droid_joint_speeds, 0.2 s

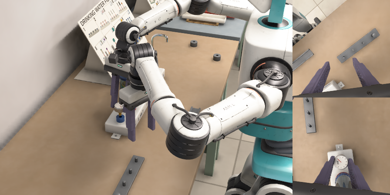R joints 103 -11 -109 54 -63 69 -16, 522 136 961, 5 20 -98, 97 -25 0, 40. L joints 94 64 -83 118 -83 99 -155, 391 283 998, 0 0 -100, 48 88 0, 69. Torso joints 369. Base. Camera 51 1238 1807, 27 -78 -56, -95 -32 0

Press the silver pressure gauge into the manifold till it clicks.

[-0.01, -0.01, 0.00, -0.01, 0.00, 0.00, 0.00, 0.99, 0.00, 0.00, 0.00, 0.00, 0.00, 0.00, 0.00, 0.46, 0.000, 0.000, 0.000, 0.00]
